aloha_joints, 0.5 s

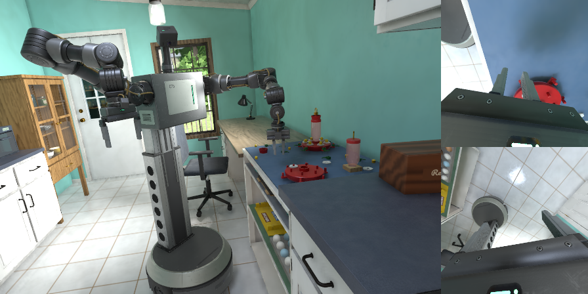R joints -3 119 8 135 -71 24 142, 316 -471 309, 0 0 -100, 0 -100 0, 110. L joints 93 23 -113 85 -68 4 89, 572 208 98, 1 0 -100, 90 45 1, 30. Torso joints 770. Base. Camera 1150 -932 481, -63 74 -25, 78 62 -10
[1.630, 0.399, -1.970, 1.488, -1.192, 0.077, 1.556, 0.27, -0.044, 2.085, 0.139, 2.355, -1.245, 0.415, 2.472, 1.00, 0.770, 0.000, 0.000, 0.000]

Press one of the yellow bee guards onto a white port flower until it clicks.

[1.647, 0.653, -2.030, 2.014, -1.168, -0.124, 1.415, 0.27, -0.042, 2.085, 0.138, 2.354, -1.246, 0.416, 2.470, 1.00, 0.769, 0.000, 0.000, -0.001]
